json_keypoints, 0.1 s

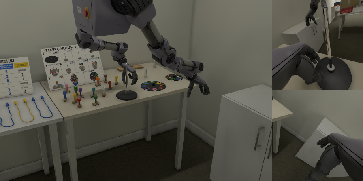R 604 17 890, 0 0 -100, 100 0 0, 96, tips 15 -12 123, 26 105 124, 5 106 125, -16 106 122, -40 102 103. L 339 389 880, -26 -25 -93, -71 71 0, 37, tips 15 -20 124, 23 -73 125, 5 -73 125, -11 -40 66, -27 -37 59. Base. Camera -495 -1166 1608, 45 79 -41, 87 -49 1
{"right": {"points": [604.3, 16.7, 1009.9, 546.3, 16.7, 889.9, 662.3, 16.7, 889.9], "thumb": [15.0, -12.0, 123.1], "index": [25.9, 105.4, 124.4], "middle": [5.0, 106.3, 125.3], "ring": [-16.1, 106.2, 121.7], "little": [-39.7, 102.0, 103.2]}, "left": {"points": [369.4, 419.2, 991.4, 318.4, 409.1, 879.5, 358.9, 368.4, 879.5], "thumb": [15.2, -20.4, 124.1], "index": [22.8, -72.9, 125.5], "middle": [5.0, -72.7, 125.1], "ring": [-11.3, -40.0, 66.0], "little": [-27.0, -37.3, 59.1]}, "base": [0.0, 0.0, 0.000]}

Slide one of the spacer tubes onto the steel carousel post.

{"right": {"points": [604.2, 16.7, 1009.9, 546.2, 16.7, 889.9, 662.2, 16.7, 889.9]}, "left": {"points": [372.6, 422.7, 993.5, 322.7, 413.2, 881.1, 363.8, 373.4, 880.8], "thumb": [15.3, -20.3, 124.1], "index": [22.8, -71.8, 125.5], "ring": [-11.5, -40.0, 65.3], "little": [-27.2, -37.4, 59.0]}}
